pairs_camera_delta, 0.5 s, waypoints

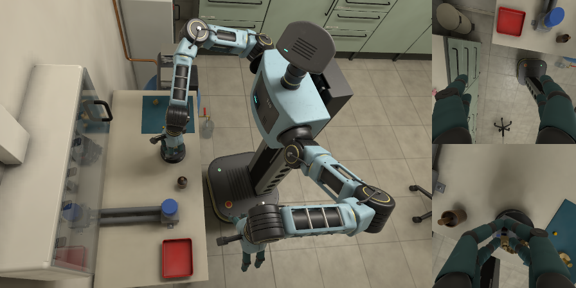R -185 19 1144, -23 51 83, -52 -78 34, 0, tips 19 -7 130, 19 7 131, -19 15 132, -19 -13 131. L 77 264 774, -11 46 88, -24 -87 42, 112, tips 19 66 131, 19 -66 131, -19 -66 131, -19 66 131. Base. Camera 1133, 12 -46 -88

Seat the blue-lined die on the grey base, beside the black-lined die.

R: position x=+0 y=+7 z=+10 rotation rx=+1.6 ry=-1.3 rz=+0.9 thumb thumb_x=+0 thumb_y=+2 thumb_z=-1 index index_x=+0 index_y=-4 index_z=-1 middle middle_x=+0 middle_y=-7 middle_z=-3 ring ring_x=+0 ring_y=+7 ring_z=-2 | L: position x=+0 y=+0 z=+0 rotation rx=-0.1 ry=+0.0 rz=+0.0 | base forward=+0 left=+0 turn_left=+0.0
